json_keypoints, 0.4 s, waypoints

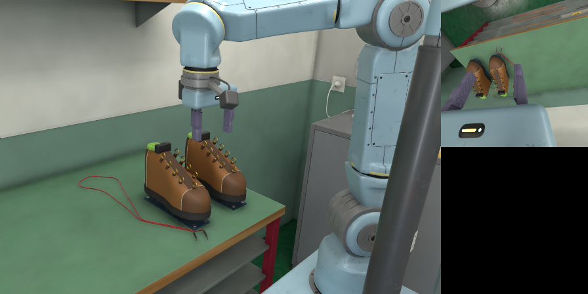R 287 261 338, 0 0 -100, 0 100 0, 72. Base. Camera -193 708 563, 64 -68 -36, -71 -70 5
{"arm": {"points": [287.5, 260.6, 458.2, 287.4, 214.7, 338.2, 287.5, 306.7, 338.2]}, "base": [0.0, 0.0, 0.000]}

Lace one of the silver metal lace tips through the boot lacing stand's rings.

{"arm": {"points": [287.6, 260.9, 351.9, 287.6, 215.0, 231.9, 287.7, 306.9, 232.0]}}
